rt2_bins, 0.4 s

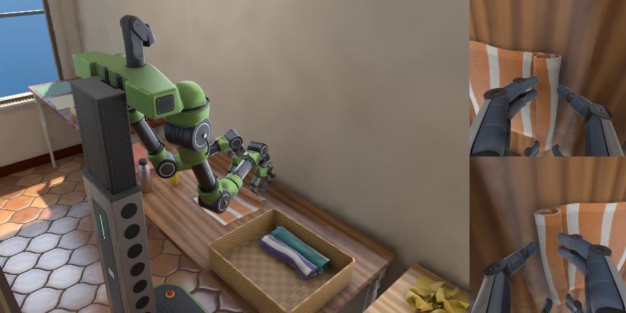R 565 -92 858, -20 0 -98, -98 1 20, 28, tips 0 -23 146, 12 22 147, -12 22 146. L 555 64 858, -20 0 -98, 98 -1 -20, 29, tips 0 23 146, 12 -23 147, -12 -23 147. Base. Camera -574 -1198 1920, 58 66 -48, 75 -66 1

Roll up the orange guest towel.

0 128 127 128 127 130 128 198 128 128 128 128 128 128 128 128 128 128 128 128 127 130 128 197 128 128 128 128 128 128 128 128 128 128 128 128
